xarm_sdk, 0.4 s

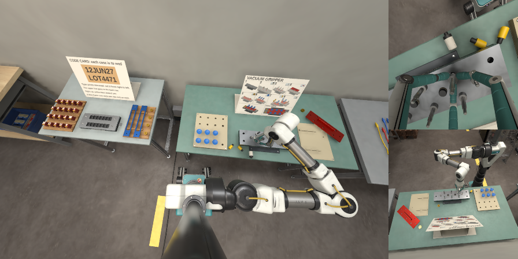R 349 -440 106, -2 -1 -100, 86 52 -2, 15, tips 0 -15 199, 11 6 199, -12 7 199. Base. Camera 101 -10 954, 36 1 -93, 1 -100 -1
arm.set_servo_cartesian([349.5, -439.5, 105.8, -178.7, -0.2, 121.1])
arm.set_gripper_position(73)
arm.move_thumb(0.0, -14.6, 198.7)
arm.move_index(11.2, 6.4, 198.6)
arm.move_middle(-12.2, 7.1, 198.8)
base.move(0.0, 0.0, 0.0)

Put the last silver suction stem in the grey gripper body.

arm.set_servo_cartesian([349.2, -440.1, 88.6, -178.8, -0.1, 121.0])
arm.set_gripper_position(0)
arm.move_thumb(0.0, -6.0, 196.1)
arm.move_index(-0.6, 0.0, 194.1)
arm.move_middle(-0.3, 0.6, 194.4)
base.move(0.1, -0.2, 0.0)
